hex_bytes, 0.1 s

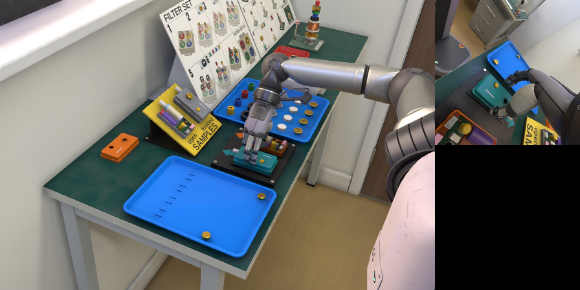R 130 645 842, -1 100 -1, -44 -2 -90, 60, tips 13 3 104, 20 76 105, 6 76 105, -8 33 55. Base. Camera 697, 3 60 80, 100 -6 0

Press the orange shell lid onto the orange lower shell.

7BF82A7B98007FC8543D9800800800800800800800800800800800800800800800
